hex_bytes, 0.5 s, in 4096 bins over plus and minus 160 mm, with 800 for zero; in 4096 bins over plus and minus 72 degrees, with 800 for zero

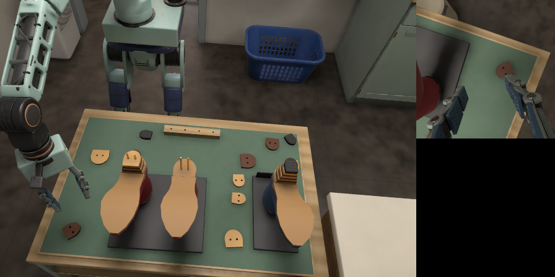R -315 755 340, 10 98 -15, -86 1 -51, 62. Base. Camera 932, 4 82 58, 100 -5 0

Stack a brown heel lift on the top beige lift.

7909EFC3E8278517348C8800800800
